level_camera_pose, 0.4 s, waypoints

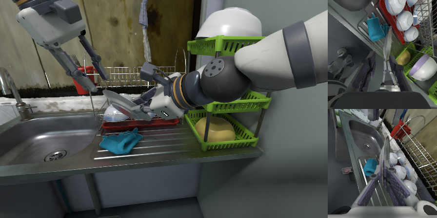R -68 141 343, -69 43 58, 31 -56 77, 3. L -165 63 334, 29 90 33, 51 -43 74, 36. Camera 338, 0 39 92, 100 0 0
R483535336431543558531444577003 L459516334529590533551457574036

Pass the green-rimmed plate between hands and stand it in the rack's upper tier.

R482535336429542557532447579000 L459516335524591533555459573036
